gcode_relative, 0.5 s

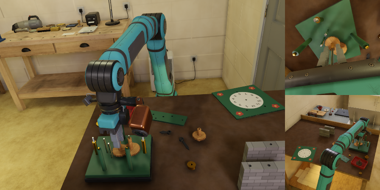R 841 -57 983, 0 0 -100, -100 5 0, 21. Base. Camera 1335 164 1453, -83 -21 -51, -19 98 -10

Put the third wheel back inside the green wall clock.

G91 G1 X0.1 Y0.1 Z56.3 A0.0 B0.2 C0.0 S26.5
